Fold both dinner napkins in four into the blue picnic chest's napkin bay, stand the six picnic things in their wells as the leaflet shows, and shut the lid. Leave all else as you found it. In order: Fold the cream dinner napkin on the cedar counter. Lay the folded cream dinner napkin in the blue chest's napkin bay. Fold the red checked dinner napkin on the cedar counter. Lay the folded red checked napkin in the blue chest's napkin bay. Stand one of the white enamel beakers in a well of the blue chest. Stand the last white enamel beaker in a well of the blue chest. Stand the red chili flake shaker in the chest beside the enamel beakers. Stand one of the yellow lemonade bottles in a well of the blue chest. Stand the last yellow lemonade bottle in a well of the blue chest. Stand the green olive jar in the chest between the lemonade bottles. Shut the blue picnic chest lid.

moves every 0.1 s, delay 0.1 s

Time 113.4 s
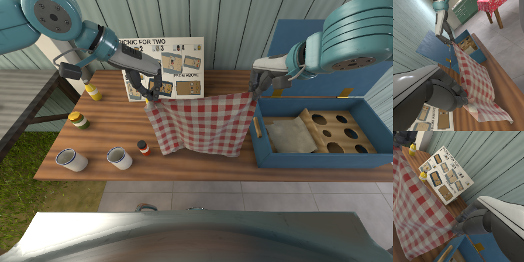C557 R538574326500600499469501595000t515548624i523554627m503546624e611504275 L467574327500600500404500472000t517460625i522448626m505461621e382529284 E500557

R500526536 L500526535
R500528535501501500500e491522520 L500528534500499500500e516511514
R501530533e491525519 L500531533500498500500e516512513
R501532531501501500500e489523518 L500533530501497500500e516515512
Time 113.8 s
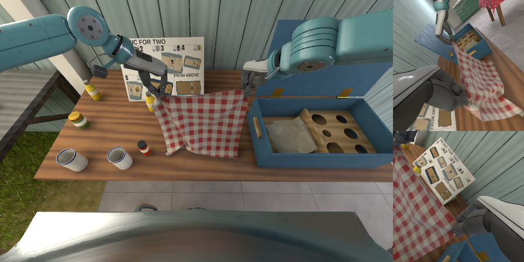C557 R538586341500600499470501595000t515548624i523554627m503546624e607511285 L467585342500600499404500471000t517460625i522448626m505461621e389535290 E500557

R500534529501501500500e487520517 L500534528501497500500e516516511
R500535529501502500500 L500534528501497500500
R501534529 L500535528501496500500
R501534529501502501500 L500535528501496500500
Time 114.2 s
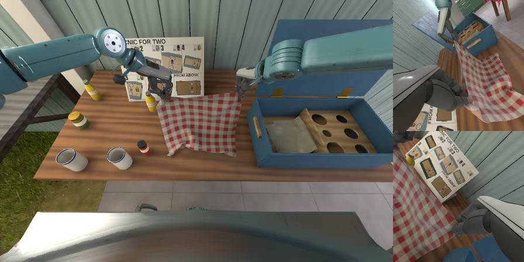C557 R538600354500600500472501596000t515548624i523554627m503546624e601520292 L468600354500600500406500467000t517460625i522448626m505461621e396541295 E500557

R500534528 L500535528501497500500m500502498
R500534528500502500500e479522514 L500534528500497500500
R500532527e477519513 L500532527500497500500
R500525522501501500500e481517510 L500526520501497500500
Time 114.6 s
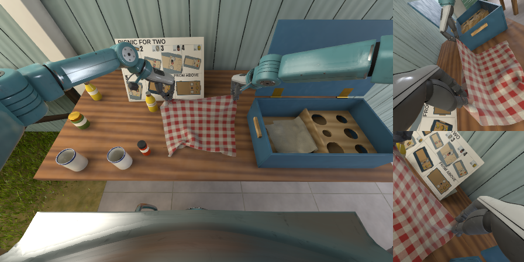C557 R538615365500600499474501597000t515548624i523554627m503546624e594530299 L468615366500600499407500463000t517460625i522448626m505462620e407551300 E500557

R501517515501501500500e488514506 L500518513
R500507507e494507503 L499508507501499501500
R500502502e498502501
hold
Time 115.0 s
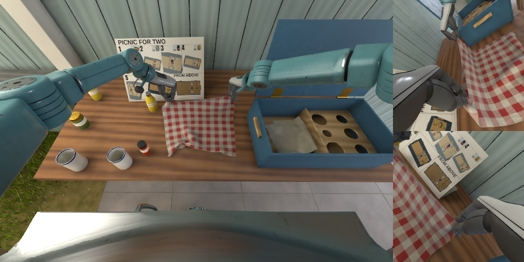C557 R538621370500600499475500597000t515548624i523554627m503546624e588536302 L468621371500600500408500461000t517460625i522448626m505462620e416555301 E500557

hold
L500500500
hold
R500497498 L500497498
R500490494 L500490494
R500479488500499500500 L500479488500501500500
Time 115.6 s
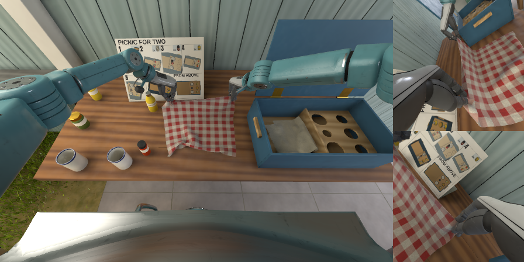C557 R538621370500600500475500597000t515548624i523554627m503546624e588535301 L468621371499600500408500460000t517460625i522448626m505462620e415555301 E500557

R500466480 L500467480
R500457475500499500500e521470486 L499457475500502500500e468473492
R500453472500498500500e520467484 L499454472500502499500e470471491
R500453471 L500453471499502499500
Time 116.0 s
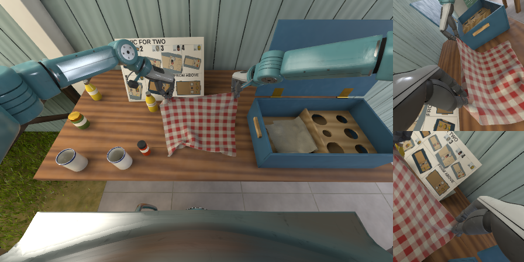C557 R538608363500600500473500596000t515548624i523554627m503546624e595527297 L468608363499600501408500462000t517460625i522448626m505462620e404547299 E500557

R500454471499499500500 L500453471499503500500
R500454471499498500500 L500453471
R500454470e516473478 L500454470499502500500
R500456467500497499500e514474477 L500455467
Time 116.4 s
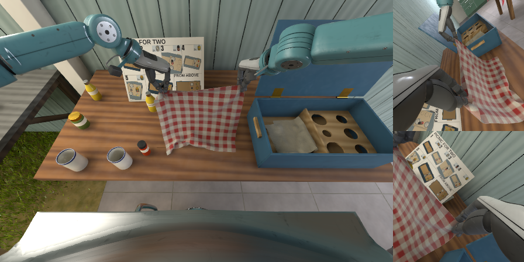C557 R538588351499600501471499596000t515548624i523554627m503546624e603515289 L467588351500600501406500465000t517460625i522448626m505462620e394537294 E500557

R500458465500496499500e516478475 L500458465
R500459463499495500500e515483475 L500459464
R500459463499495500500e514484474 L500460463
R500463462499495500500e512486475 L500463461e487481484
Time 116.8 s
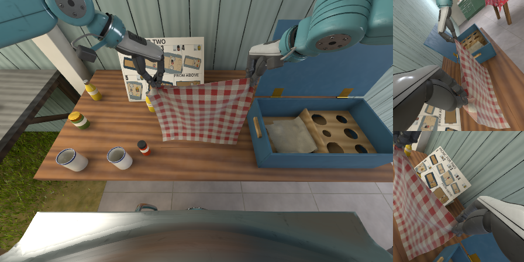C557 R538570336500600501466499594000t515548624i523553627m503546624e610506279 L468570337500600501406500466000t517460625i522448626m505462620e387528288 E500557

R499469461499494500500 L499469461e488484484
R499480463499494500500 L499480464e488490485
R500497472499495500500 L500498473e490498489
R500512491 L500512491e495504496
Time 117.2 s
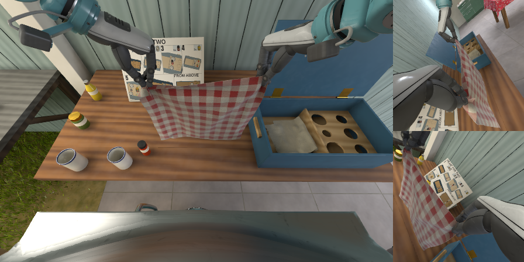C557 R538557320500600501459499591000t515548624i523553627m503546625e616502269 L467557321500600501406500466000t517460625i522448626m505462620e381521282 E500557

R500523518499501500500 L500523518e503510507
R500529537499505500500 L500529537
R500531545500507500500 L500532545
R500531544500506500500 L501531544
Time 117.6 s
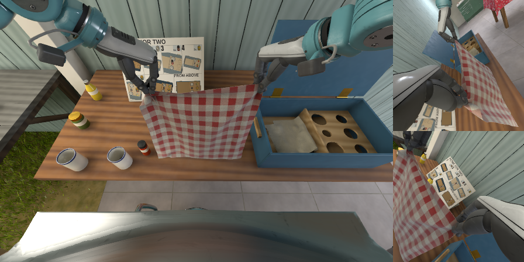C557 R538565324500600500459500591000t515548624i523553627m503546625e614505273 L467565325500600500406500466000t517460625i522448626m505462620e382525283 E500557

R500531541501505500500e483510525 L500530540e517513517
R501531540501504500500 L500530539e518513516
R501531539501504500500 L500531539e519515516
R500532537500504500500 L500533537e520517515
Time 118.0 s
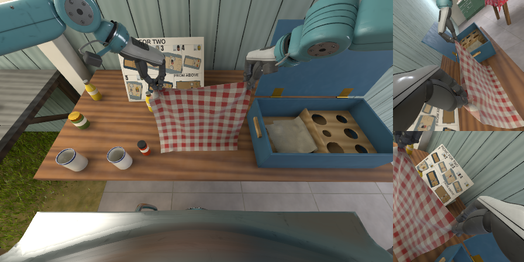C557 R538578342500600500466500594000t515548624i523553627m503546625e607509284 L467578342500600499406500466000t517460625i522448626m505462620e390531291 E500557

R500534533500503500500 L500535533501498500500e519519513
R500534530501503500500 L500534529501497500500e518518511
R501537526 L500537525501496500500e517519509
R501538525501502500500 L500537525501495500500e518519508
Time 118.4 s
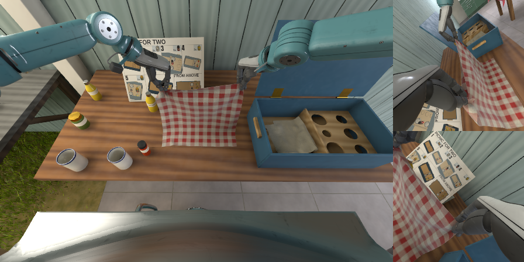C557 R538592356500600499471501596000t515548624i523554627m503546625e600517292 L468593356500600499407500464000t517460625i522448626m505462620e398539297 E500557

R500538525501502500500 L500537525501495500500e521520508
R500538525501502500500 L500538524501495500500e524521509
R500537525501502501500 L501537524501495500500
R500534522 L501533521500496500500
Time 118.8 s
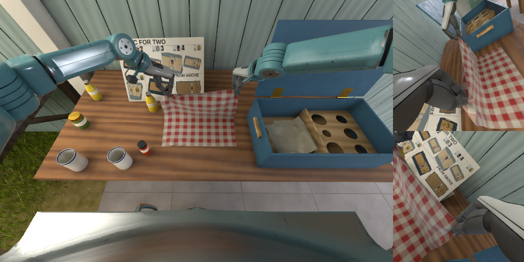C557 R538608366500600500473500596000t515548624i523554627m503546625e593527299 L468609367500600500409500458000t517460625i522448626m505462620e407548300 E500557

R501525517501501500500 L500524516501497500500
R501515511 L499515510
R500506505500501500500 L499507505
L500502501
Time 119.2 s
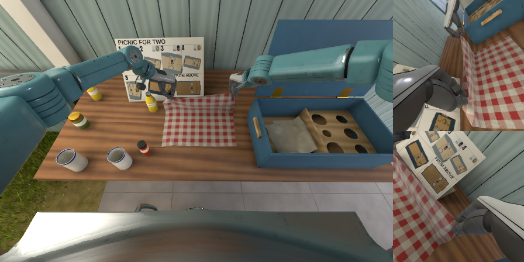C557 R538619373500600500474500597000t515548624i523554627m503546625e587535302 L468619374500600500411500454000t517460624i522448626m505462620e417554302 E500557

R500500500
hold
hold
R499503495 L499502493500503500500
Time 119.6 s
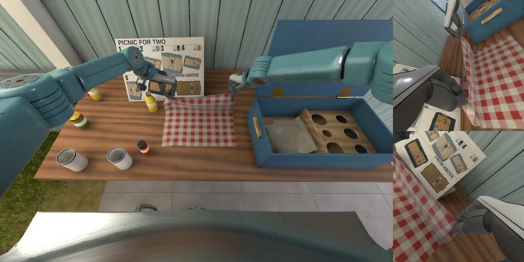C557 R538620374500600500475500597000t515548624i523554627m503546625e586536302 L468620374500600501411500454000t517460624i522448626m505462620e417555302 E500557

R498506489 L498506485499507500500
R497510480 L496511474499512500500
R497514473 L495514466500515500500
R496518468e512510494 L495517462500512500500e473505487
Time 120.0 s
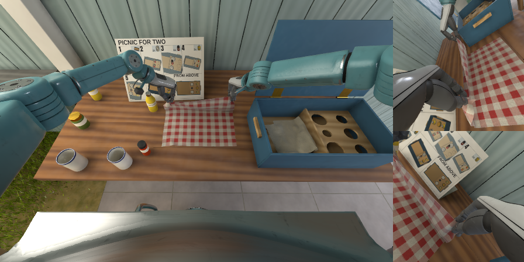C557 R537622369500600500475500597000t515548624i523554627m503546625e588537301 L467622368500600500407500463000t517460624i522448626m505462620e413556300 E500557

R496519467e512511493 L495518462499507500500
R496520465e511515493 L495519463499503500500
R496520465e511517492 L495520464
R496520465e509517492 L495520464
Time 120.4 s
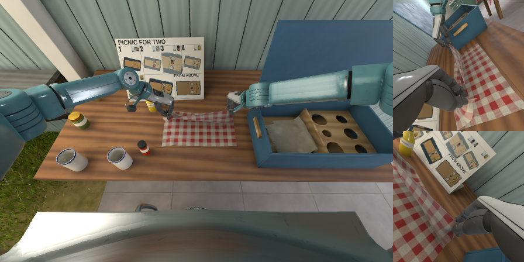C557 R536630355500600500475500597000t515548624i523554627m503546625e594542298 L465630352500600500403500474000t517460624i522448626m505462620e402558294 E500557

R496520465e508517492 L495520465
R497519468e506517493 L497520468
R499518472e505516493 L499519472
R502517479e505514493 L501517479
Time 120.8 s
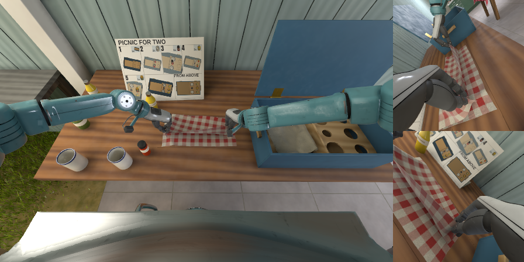C557 R534638341500600500475500597000t515548624i523554627m503546625e597549295 L463638338500600500403500474000t517460624i522448626m505462620e394560288 E500557

R505517485e504512494 L504516486
R508516492 L507516492
R509515496 L509514496
R508512498 L507511498
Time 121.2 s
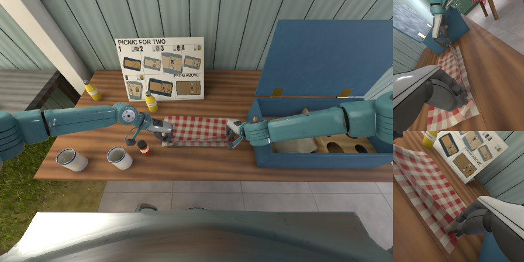C557 R536645334500600500475500597000t515548624i523554627m503546625e599554292 L465645331500600500403500474000t517460624i522448626m505462620e393563286 E500557

R505507499 L505508499
R503503500
L500501500
hold
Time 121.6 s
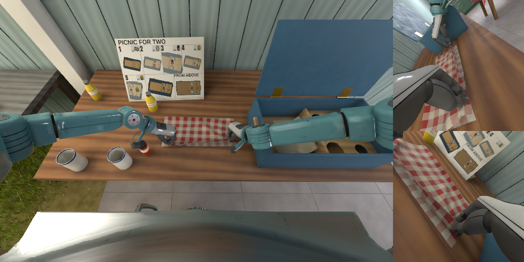C557 R538649333500600500475500597000t515548624i523554627m503546625e600557291 L467649330500600500403500474000t517460624i522448626m505462620e396565287 E500557

R500500500
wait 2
Rt504527487i496478490m502495496 Lt502473487i497519491m500498501
R500499500t501504497i498495497m501508500 L500499500t499493496i499501498m499485505
Rt500476501i499517500m501527502 Lt498517500i499482500m499467506
R500499500501500500500t501469501i499524499m500528502 L500499500t498526501i499476500m499459506
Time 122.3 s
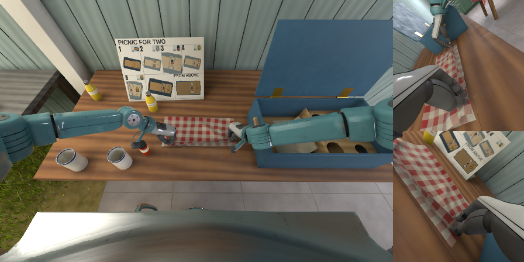C557 R538649333500600500475500597000t515549624i523555627m503548624e600557291 L467648330500600500403500474000t517460624i522447626m505459621e395565287 E500557

R500497499t501467500i498522498m501528500 L499496500t499531501i499477499m500469501
R500493497t500478499i499516498m501515499 L499492500t500517500i500484499
R500487494t499490499i499506499m501506499 L498486500i500493499m500496498
R498484493500499500500i500502500 L498482500
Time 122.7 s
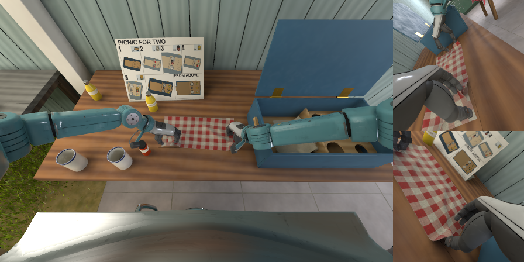C557 R538647333500600501475499597047t516517624i521578625m504579625e601556290 L467647330500600500403500474050t515486625i521422625m504420626e395564287 E500557

R493485496500494500500e500487504 L502482498500501500500
R485488501500488500500e494486509 L508486496
R477492507499482500500 L516492493500502500500t500499500
R471495511499477499500 L522496492500502500500
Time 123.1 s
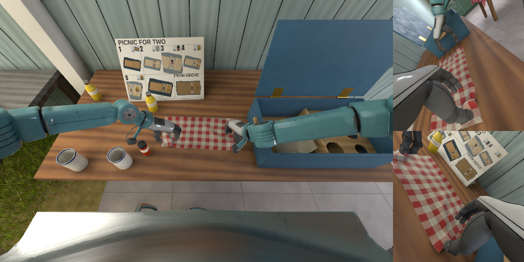C557 R535641331500600501467499594053t515513624i521581625m504580625e601551292 L467640330500600500403500475053t515487624i521419625m504419625e393561287 E500557

R468496513500474500500 L524497492500502500500
R467496513500474500500 L523497491500502500500
R467496513500474500500 L523497491500502500500e512499508
R467496513500474500500 L524497490500502500500e513499509
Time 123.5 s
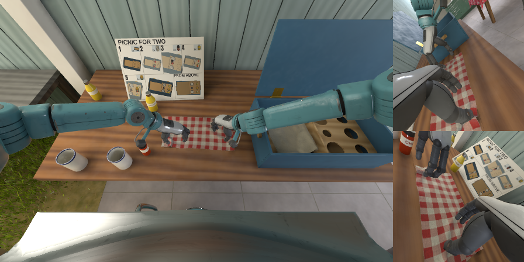C557 R522639336500600500436500577053t515513624i521581625m504580625e591545299 L477638326500600500402500478052t515487624i521419625m504419625e397561290 E500557

R468496514500474500500 L524497491500502500500
R469495514500475501500 L522497492500502500500
R475494511501481502500e460488507 L516497494
R484497505500488500500e481500502 L511498495500501500500
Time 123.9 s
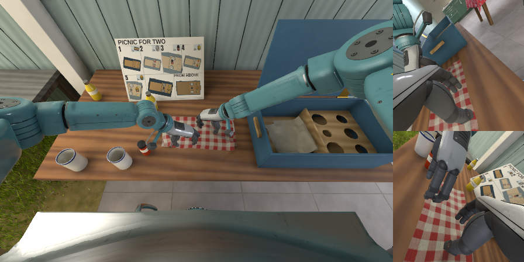C557 R508637342500600501412500547053t515513624i521581625m504580625e570535307 L487637322499600500402499481052t515487624i521419625m504419625e402561293 E500557

R491500503499492499500 L509499496
R491500503500492499500 L508500497500501499500
R489499504500492500500 L507499498500501499500
R489499504500491500500 L507499497
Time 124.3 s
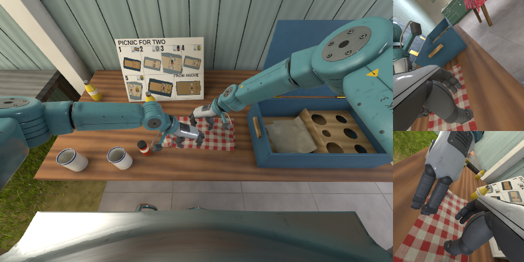C557 R503637344500600501406500533053t515513624i521581625m504580625e563536308 L491637321500600500402500482052t515487624i521419625m504419625e405562294 E500557

R489498505500491500500e492508500 L508499497500501500500
R489498505500491500500e494511500 L509499497
R492499503500494500500e496508500 L506499498
Re498503500
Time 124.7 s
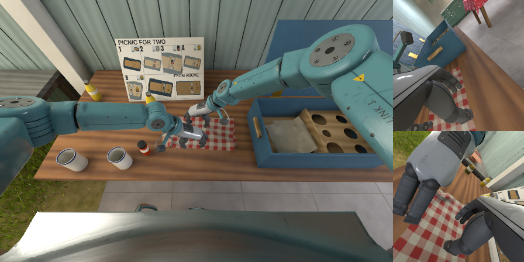C557 R498636346500600500402500521053t515513624i521581625m504580625e559539308 L494636320500600500401500483052t515487624i521419625m504419625e407563295 E500557

hold
hold
hold
B509500500
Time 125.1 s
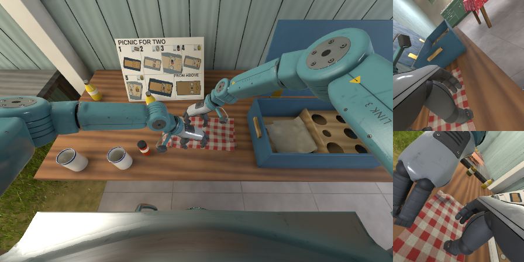C557 R497636346500600501402500518053t515513624i521581625m504580625e559540308 L495636319500600500401500483052t515487624i521419625m504419625e407563295 E500557

B523500500
B534500500
B536500500
B527500500
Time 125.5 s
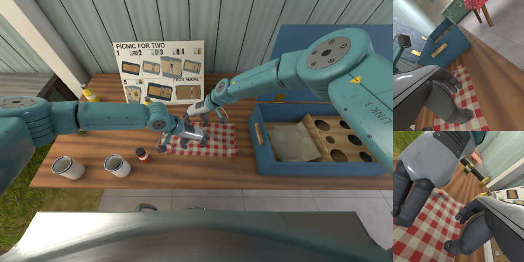C557 R497636346500600501402500519053t515513624i521581625m504580625e559540305 L495636319500600500401500483052t515487624i521419625m504419625e407563293 E500557

hold
hold
hold
hold
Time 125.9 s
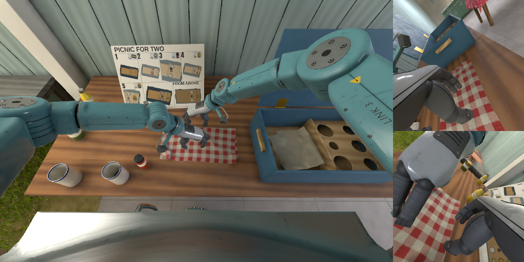C557 R497636347500600501402500519053t515513624i521581625m504580625e559540308 L495636319500600500401500483052t515487624i521419625m504419625e407563296 E500557

hold
hold
hold
R500515500500502500500 L499515500500502500500
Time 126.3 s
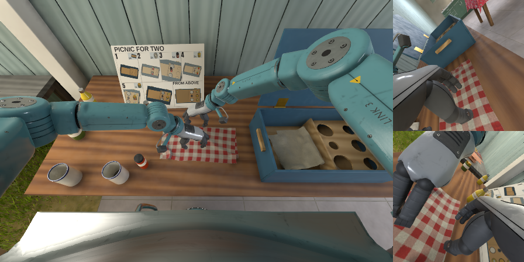C557 R497636346500600501402500519053t515513624i521581625m504580625e559540308 L495636319500600500401500483052t515487624i521419625m504419625e407563296 E500557

R501530501499503500500e499531496 L498530501500504500500
R501535500499502500500e500537494 L499535501
R501530501e498534493 L500529501
R500522500e498525494 L499522500
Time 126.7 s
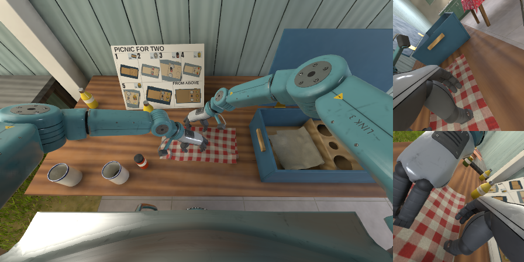C557 R498647346500600500402500521053t515513624i521581625m504580625e558550306 L494647319500600500401500487052t515486624i521419625m504419625e410567294 E500557

R500515500e498516495 L499515500
R500509500e499510497 L500509500
R500507500e499508497 L500507500
L499508500
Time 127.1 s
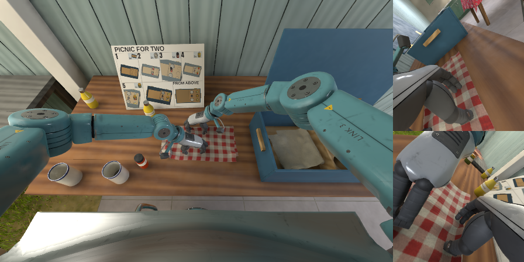C557 R497652347500600500402500521053t515512624i521580625m504580625e557557305 L495652320500600500401500487053t515488624i521420625m504420625e412570294 E500557

Rt500502501 Li500499501m500500501
Rm500502501
Lt500497500
R501508500500500500500t500504500i500498500m500498501 Lt500496500i500502500m500502500
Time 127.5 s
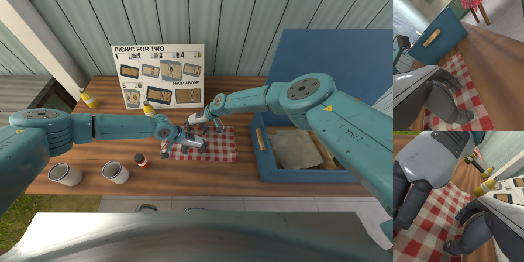C557 R497652347500600500402500522053t515512625i521580625m504580625e557558305 L495652320501600501401501487053t515489624i521421625m504421625e412570295 E500557

Rt500505500i500495501m500496501 Lt500494500i500505500m500505500
Ri500495500m500496500
R502508499i500495500m500495500 Li500505500m500505500
Rt500505500i500494500m500495500 Li500505500m500505500
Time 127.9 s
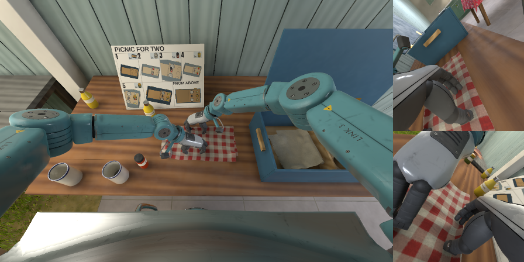C557 R497652347500600500402500522049t515513625i521577626m505576625e557558305 L495652320501600501401501487049t515487624i521423625m504424625e412570294 E500557

Rt500505500 Lt500495500i500505500m500505500
Rt500505500i500495500m499496500 Li500505500m500505500
R502508499i500494500m499495500 Lt500495500i500505500m500505500
Rt500506500i500494500 Lt500494500i500505500m500505500
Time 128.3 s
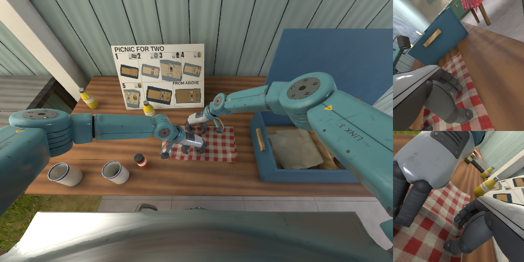C557 R497652347500600500402500522044t515514625i521573626m504571625e557557305 L495652320501600501401501487043t515486624i521426625m504430625e412570294 E500557

Ri500494500m500495500 L497508499i500505500m500505500
Rt500506500i500494500m500495500 Lt501494500i500506500m500505500
Rt500502499i500494499m500495500 Lt501494500i500506500m500505500
Ri500494499m500495500 Lt501494500i500506500m500505500
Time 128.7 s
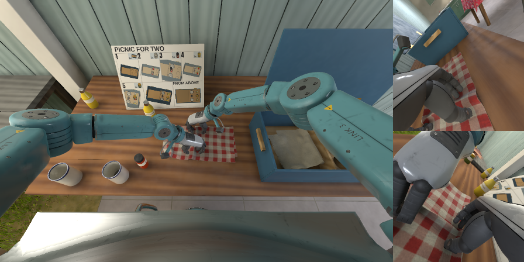C557 R497652347500600500402500522037t515515625i521568626m504565625e557557305 L495652320501600501401501487036t515483624i521429626m504436625e412570294 E500557

Rt500501500i500494500m500495500 Lt501494500i500500499m500505500
Rm500496500 Lt500494500m500505500
Ri500496500m500496500 Lt500494500i500499500m500505500
Ri500495500m500495500 Lt500494500i500499500m500505500
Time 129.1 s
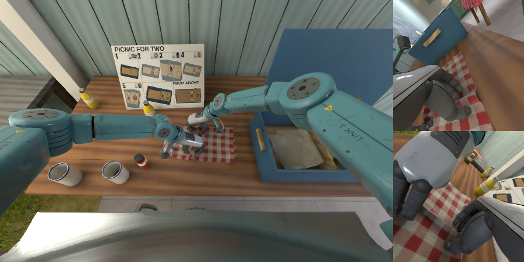C557 R497652348500600500402500522032t515514625i521563626m504560625e557557305 L495652320500600501401500487029t515479624i521430625m504441625e412570294 E500557

Ri500495500 Lt500499500m500505500
Ri500495500m500495500 Li500498500m500503500
Ri500495500m500495500 Lt501486497i500507499m500503498
Ri500495500m500495500 Lt503474493i500515496m500506496
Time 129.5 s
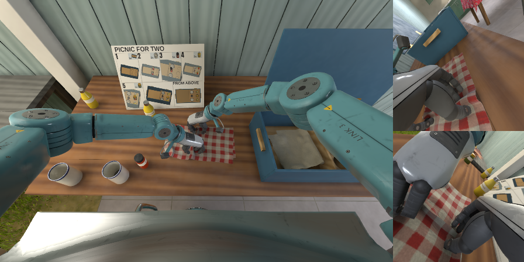C557 R497652347500600500402500522027t515515625i521557625m504555625e557557305 L495652320500600501401500487026t515479625i521430625m504445625e413570294 E500557

Ri500495500m500495500 Lt504465488i500520494m501509495
Ri500495500m500495500 Li500517495m501508496
Ri500495499m500496500 Lt502483493m501508497
Ri500495499m500497500 Lt502483493i499510497m500509497
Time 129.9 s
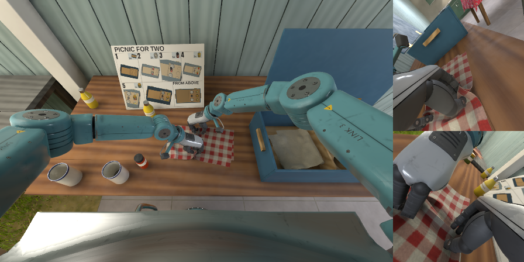C557 R497652347500600500402500522021t516515625i521551626m504549625e557557305 L495652320501600501401501487000t517459620i521443622m505449623e413571294 E500557

Rt500519497i500492497m501497498 Li499510496
Rt501530493i499486493m501494496 Lt502481492i499512496m500511497
Rt503539488i498481490m501491494 Lt502480491m501511496
Rm500491496 Lt502479491i499513495m501511496
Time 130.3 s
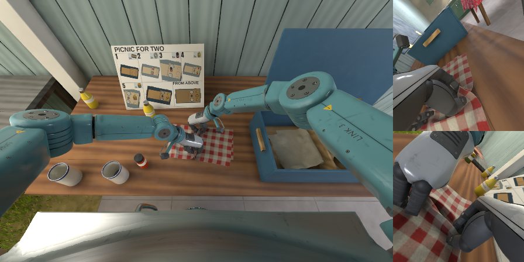C557 R498652347501600500402501522004t516525623i520543622m505545623e557557305 L495652320501600501401501487000t517459621i521444623m504450624e412571294 E500557

Lt502478490i499513494m501511495
Rt502531489i498484491
Rt502532489 Lt502477490i499514495m502511496
hold
